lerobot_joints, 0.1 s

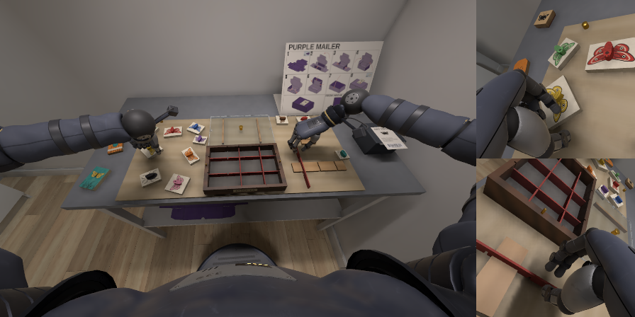R joints 82 63 -94 94 121 -63 -69, 493 -266 48, 0 0 -100, 2 100 0, 17, tips 15 31 124, 24 63 126, 6 63 125, -10 41 66, -21 39 60. L joints 90 54 -103 116 49 -90 110, 523 284 57, 0 0 -100, -72 -70 0, 14, tips 15 -26 124, 15 -66 126, 6 -44 74, -10 -40 66, -21 -39 60. Torso joints 622. Base. Camera 123 -5 523, 58 -4 -81, -6 -100 0
{"right_j1.pos": 82.3, "right_j2.pos": 63.4, "right_j3.pos": -93.6, "right_j4.pos": 93.8, "right_j5.pos": 120.9, "right_j6.pos": -62.8, "right_j7.pos": -69.5, "right_grip.pos": 18, "right_thumb_x.pos": 14.9, "right_thumb_y.pos": 30.8, "right_thumb_z.pos": 124.3, "right_index_x.pos": 23.8, "right_index_y.pos": 63.0, "right_index_z.pos": 125.7, "right_middle_x.pos": 6.3, "right_middle_y.pos": 62.7, "right_middle_z.pos": 125.4, "right_ring_x.pos": -9.9, "right_ring_y.pos": 40.7, "right_ring_z.pos": 65.8, "right_little_x.pos": -21.5, "right_little_y.pos": 39.3, "right_little_z.pos": 59.9, "left_j1.pos": 89.7, "left_j2.pos": 54.1, "left_j3.pos": -102.9, "left_j4.pos": 115.9, "left_j5.pos": 48.8, "left_j6.pos": -90.4, "left_j7.pos": 110.0, "left_grip.pos": 15, "left_thumb_x.pos": 14.8, "left_thumb_y.pos": -26.2, "left_thumb_z.pos": 124.1, "left_index_x.pos": 15.5, "left_index_y.pos": -66.4, "left_index_z.pos": 125.6, "left_middle_x.pos": 6.2, "left_middle_y.pos": -43.8, "left_middle_z.pos": 74.2, "left_ring_x.pos": -9.7, "left_ring_y.pos": -40.2, "left_ring_z.pos": 65.9, "left_little_x.pos": -21.1, "left_little_y.pos": -39.4, "left_little_z.pos": 59.7, "t1.pos": 621.9, "forward.pos": 0.0, "left.pos": 0.0, "turn_left.pos": 0.0}

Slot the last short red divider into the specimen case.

{"right_j1.pos": 80.5, "right_j2.pos": 62.9, "right_j3.pos": -93.7, "right_j4.pos": 93.0, "right_j5.pos": 120.5, "right_j6.pos": -61.5, "right_j7.pos": -70.6, "right_grip.pos": 8, "right_thumb_x.pos": 14.9, "right_thumb_y.pos": 35.8, "right_thumb_z.pos": 124.3, "right_index_x.pos": 23.8, "right_index_y.pos": 57.0, "right_index_z.pos": 125.7, "right_middle_x.pos": 6.3, "right_middle_y.pos": 57.7, "right_middle_z.pos": 125.4, "right_ring_x.pos": -9.9, "right_ring_y.pos": 40.8, "right_ring_z.pos": 65.5, "right_little_x.pos": -21.1, "right_little_y.pos": 39.3, "right_little_z.pos": 59.1, "left_j1.pos": 90.0, "left_j2.pos": 54.8, "left_j3.pos": -102.6, "left_j4.pos": 114.5, "left_j5.pos": 49.0, "left_j6.pos": -89.4, "left_j7.pos": 108.1, "left_grip.pos": 15, "left_thumb_x.pos": 14.8, "left_thumb_y.pos": -26.1, "left_thumb_z.pos": 124.1, "left_index_x.pos": 15.3, "left_index_y.pos": -66.8, "left_index_z.pos": 125.6, "left_middle_x.pos": 6.1, "left_middle_y.pos": -43.7, "left_middle_z.pos": 74.2, "left_ring_x.pos": -9.8, "left_ring_y.pos": -39.7, "left_ring_z.pos": 65.8, "left_little_x.pos": -20.5, "left_little_y.pos": -39.4, "left_little_z.pos": 59.2, "t1.pos": 621.9, "forward.pos": 0.0, "left.pos": 0.0, "turn_left.pos": 0.0}
